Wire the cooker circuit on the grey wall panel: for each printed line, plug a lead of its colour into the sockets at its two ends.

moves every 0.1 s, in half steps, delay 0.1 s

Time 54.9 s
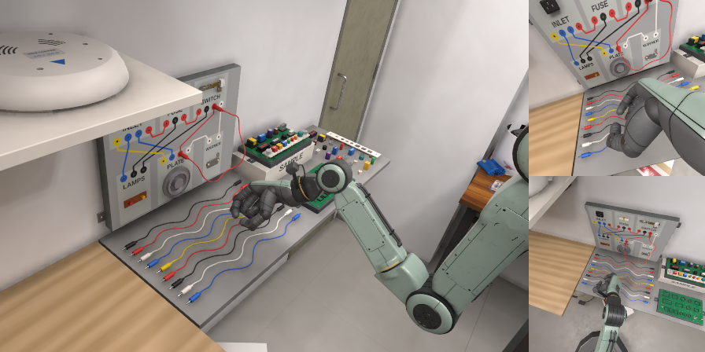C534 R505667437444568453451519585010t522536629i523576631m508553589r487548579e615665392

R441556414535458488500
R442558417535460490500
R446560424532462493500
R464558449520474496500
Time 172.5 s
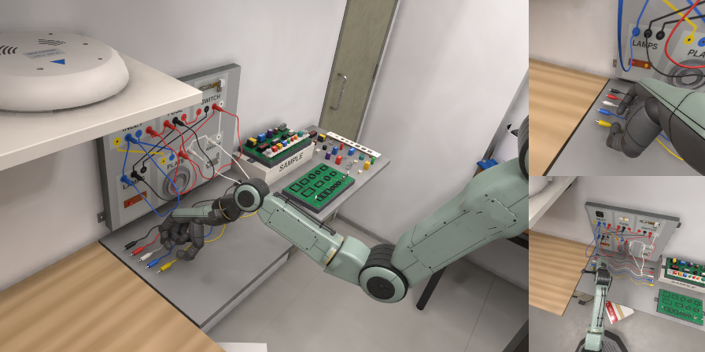C534 R469692435471588462421500561009t522536629i523576630m508552590r487548580e588658403

R486526477512500516500
R490532478512500516500
R495530482509500511500
R502522486
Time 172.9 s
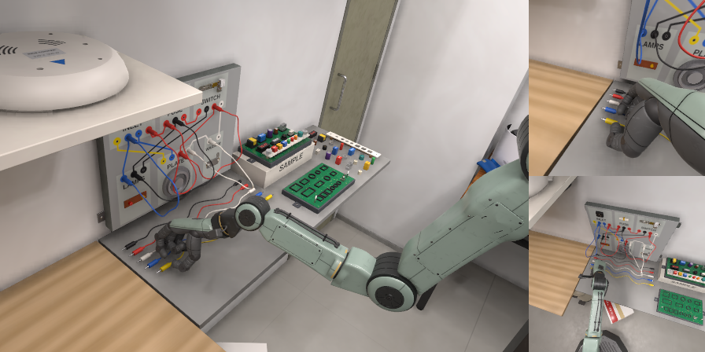C534 R467698431462587468421488560009t522536629i523576630m508552590r487548580e592660399

R511514487498502499500
R514506488494500494500
R514502490492500491500
R511504493492500491500
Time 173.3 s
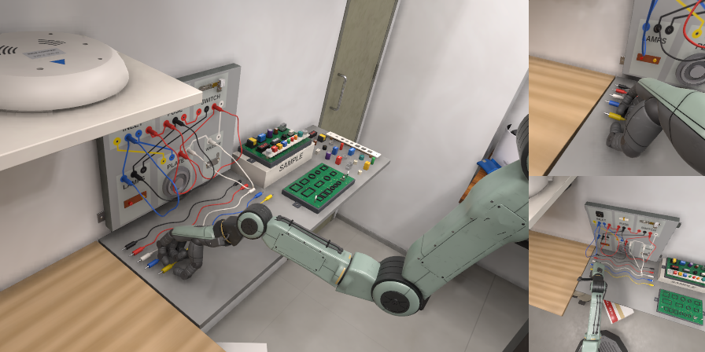C534 R469700428464587467421491561009t522537629i523576630m508552590r487548580e595661397

R509504492492500491500
R508504494494500492500
R506504495495500494500t500499500
hold
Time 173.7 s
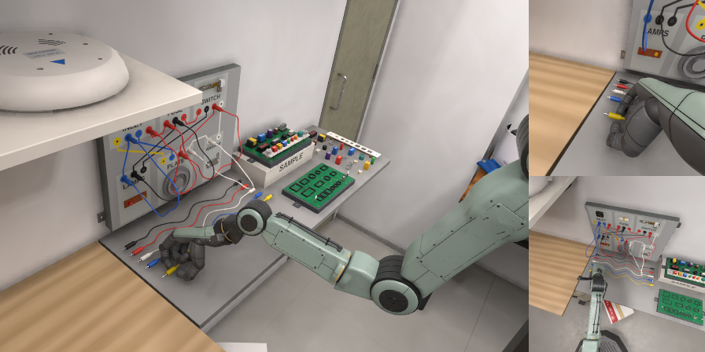C534 R471701427469587463421498561008t523537628i523576630m508552590r487548580e594660398

hold
hold
R497502501t499502500i500497500
R497502503t499503500i500495500
R497502503i501495500
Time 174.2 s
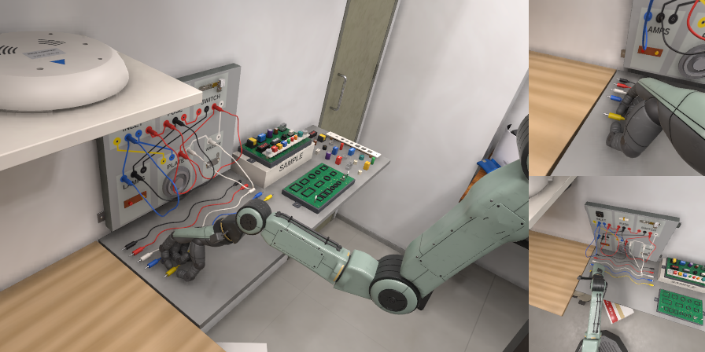C534 R471701426470587462421499561007t523538628i524575631m508552590r487548580e593660398

Rt500503501i501495500
Ri501495500
Rt499502500i500495500
Rt499503500i500495500
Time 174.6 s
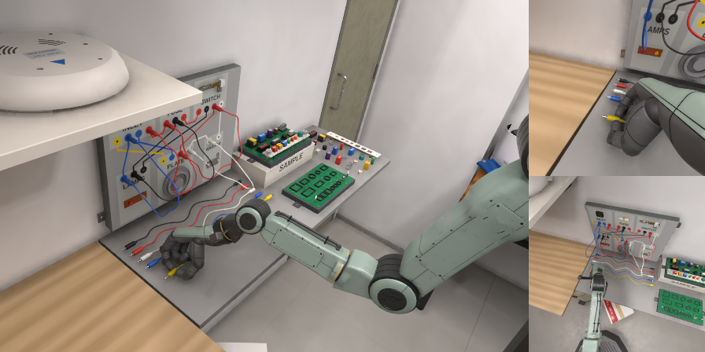C534 R471701427470587462421500561001t523541629i525568631m508552590r487548580e593660398

Rt499500499i500499499m500500499
R500498500t500503498i501497497m500500497r500500498
R511478491t500505497i501495496m500499496r500500496
R522448482t501504498i501496498m500500496
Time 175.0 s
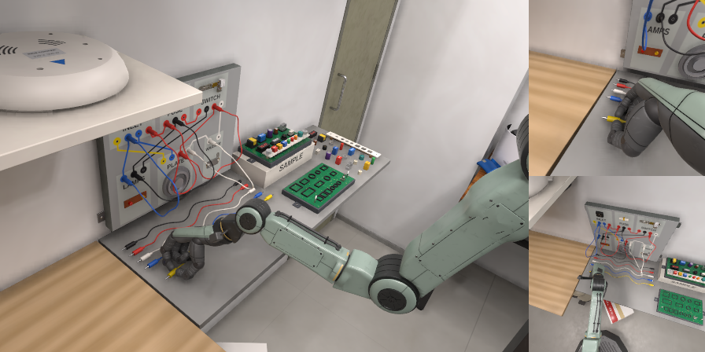C534 R471700427470587462421500561000t523541628i525567630m508553588r487548578e593660398

R532414485498506508500t500504499m500500496r500500496
R535392494494512513500m500500496r500500497
R532380504490518518500t500505498i500496498m500500496r500500497
R528378511487520521500i501495498m500500496r500501497
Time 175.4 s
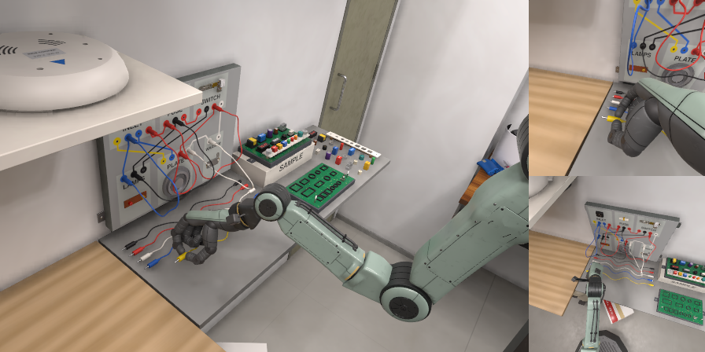C534 R478680424461584462426496567000t522542628i525567630m508552583r487549574e599662396

R525378514486520523500t501506498m500500496r500501497
R525376514488518526500m500500496r500501497
R527374515488518526500m500501497r500501497
R527376515486516525500
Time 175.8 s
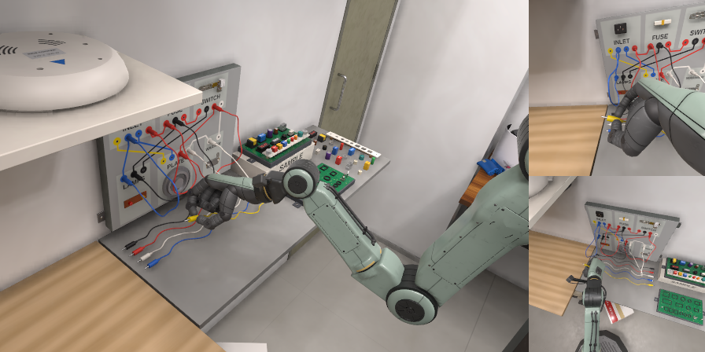C534 R483652427441571462438491578000t523542628i525567630m508552577r487550570e603663395

R522376515483514526500
R518376516481510526500m500501499r499502499
R515378517480506525500
R515378517481504526500
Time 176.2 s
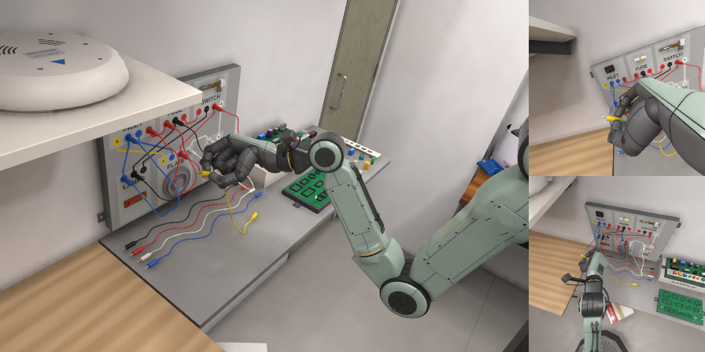C534 R487624431425553460448491585000t523542628i525567630m508554576r486552568e600662398

R515378517482502524500
R515378517482502524500
R514378517485500522500
R515388519485500520500
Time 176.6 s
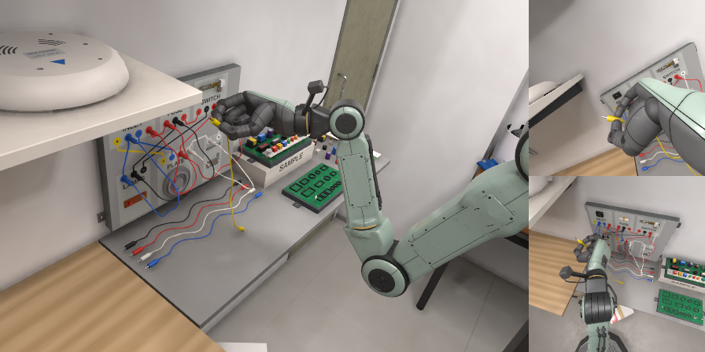C534 R490596435417533456451494587000t523542628i525567630m508554576r486552567e591658407

R525430533475508513500
R536484547466516502500
R540542552463524492500
R540588554461530485500
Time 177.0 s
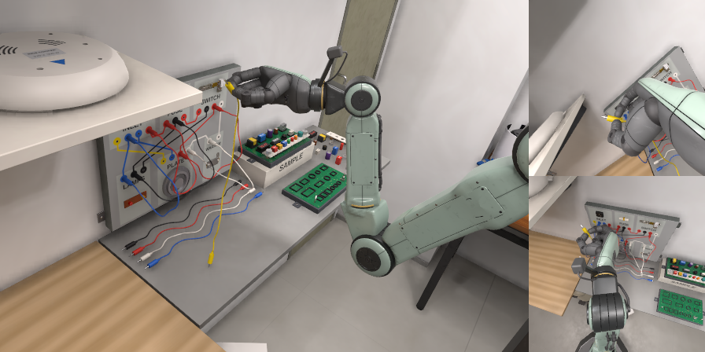C534 R496584443411519458459510591000t523542628i525567631m508554576r486552567e586653416

R538606554459532483500
R535610549461532484500
R525616535460528481500
R509620518456524480500
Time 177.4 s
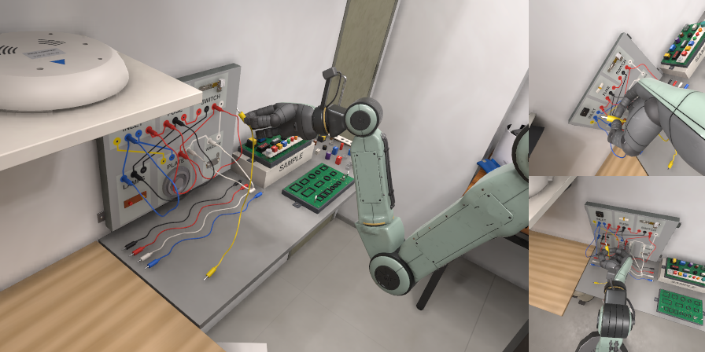C534 R503608455406520474484542589000t523542628i525567631m508554576r486552567e597659410

R492624498456518480500
R478622485457512478500
R466618483455512475500
R456610493458516474500
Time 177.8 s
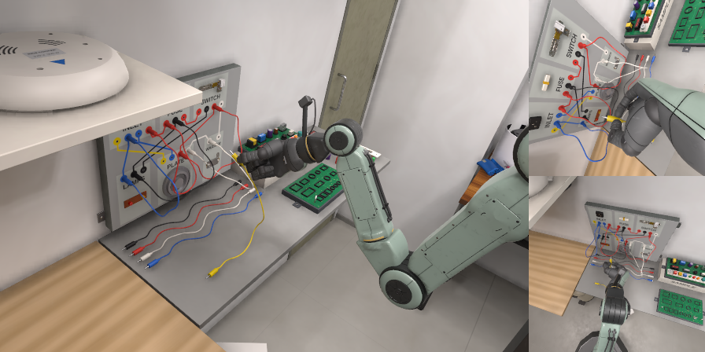C534 R501636455406527478504571570000t523542628i525567631m508554576r486552567e602662403

R439584512462516475500
R423556530465514477500i500494497
R416538541469514480500
R419524544476512484500
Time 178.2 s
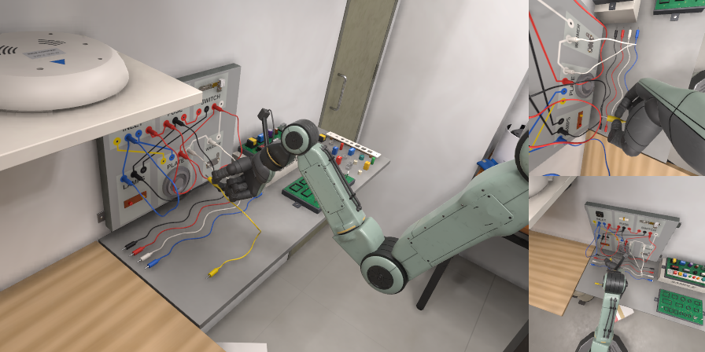C534 R486654458410538479526585545000t523542628i525567630m508554576r486552567e591657409

R425514546480510485500
R431506547487508489500
R434502549494506494500
R444500545
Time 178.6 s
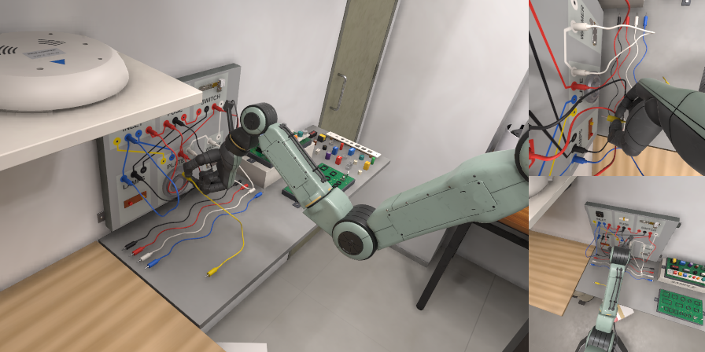C534 R469657468412544480537588531000t523542628i525566630m508554576r486552567e574645420

R454498540500500500500
R470496528
R485496514
R496496507t500505498i501495498
